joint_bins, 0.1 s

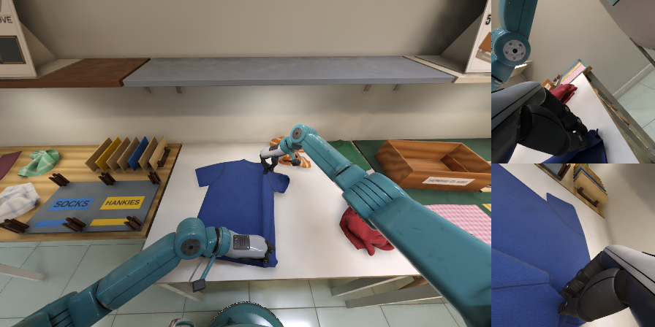R joints 66 10 -43 42 69 -65 -54, 636 -107 813, 0 -1 -100, 41 91 -1, 0, tips 13 37 125, 22 48 125, 5 41 122. L joints 21 26 -53 120 59 -51 -35, 288 -56 822, 0 -41 -91, -4 91 -41, 0, tips 14 -40 125, 23 -51 126, 3 -51 126. Torso joints 284. Base. Head -1 46. Camera 158 -3 1340, 70 -1 -72, -2 -100 0

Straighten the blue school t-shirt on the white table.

128 129 129 127 129 128 126 0 128 128 128 128 128 128 128 128 128 128 128 128 128 128 128 128 0 128 128 128 128 128 128 128 128 128 128 128 128 128 128 128
